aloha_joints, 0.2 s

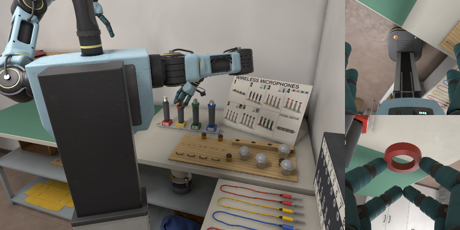R joints 81 77 -97 95 -59 56 8, 487 -309 971, 19 56 -81, -98 13 -14, 35, tips 18 -25 131, 19 26 131, -19 8 126, -19 -8 126. L joints 144 -1 -128 49 -28 104 -51, 482 38 1338, 0 0 -100, 0 -100 0, 112, tips 19 66 131, 19 -66 131, -19 -66 131, -19 66 131. Torso joints 763. Base. Camera -713 -133 1441, 91 -11 -40, -14 -99 -6
[2.513, -0.017, -2.241, 0.858, -0.487, 1.817, -0.899, 1.00, 0.019, 0.066, 0.131, 0.019, -0.066, 0.131, -0.019, -0.066, 0.131, -0.019, 0.066, 0.131, 1.413, 1.346, -1.691, 1.656, -1.024, 0.978, 0.146, 0.31, 0.018, -0.025, 0.131, 0.019, 0.026, 0.131, -0.019, 0.008, 0.126, -0.019, -0.008, 0.126, 0.763, 0.000, 0.000, 0.000]

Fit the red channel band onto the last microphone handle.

[2.513, -0.017, -2.241, 0.858, -0.486, 1.817, -0.898, 1.00, 0.019, 0.066, 0.131, 0.019, -0.066, 0.131, -0.019, -0.066, 0.131, -0.019, 0.066, 0.131, 1.456, 1.219, -1.682, 1.587, -1.074, 0.888, 0.338, 0.18, 0.018, -0.012, 0.128, 0.019, 0.006, 0.124, -0.019, 0.007, 0.126, -0.019, -0.007, 0.126, 0.763, 0.000, 0.000, 0.000]
